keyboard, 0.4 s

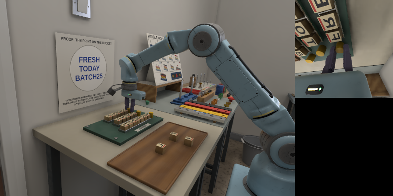R -69 255 776, 0 100 0, -84 0 54, 19. Camera 291, 2 25 97, 100 -8 0

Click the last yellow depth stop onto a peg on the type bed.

> a1 r2 z12
